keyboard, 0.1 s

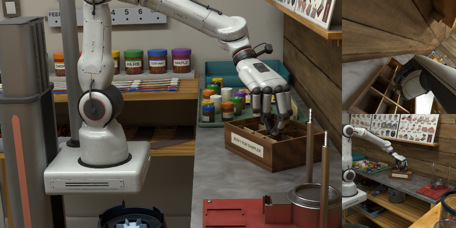R 259 434 1398, 4 100 -9, 47 -10 -88, 8, tips 21 53 176, 34 83 178, 10 82 177, -14 61 80, -31 59 73. Base. Camera 509, -1 26 96, 100 4 0

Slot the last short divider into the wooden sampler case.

> d4 r10 w14 q3 z10 index 0 -2 0 ring 0 -2 6 little 1 -2 5
